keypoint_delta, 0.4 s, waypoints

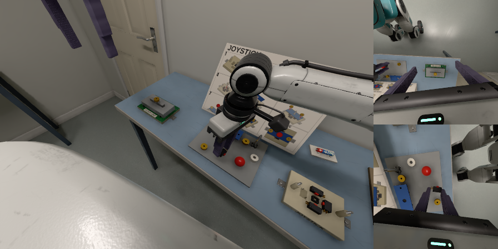R 116 376 222, 0 100 0, -81 0 -59, 34. L -241 115 364, 0 100 0, -89 0 45, 128. Base. Camera 445, 0 75 66, 100 0 0

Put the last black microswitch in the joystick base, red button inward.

R634480435484500494514500501 L500500500
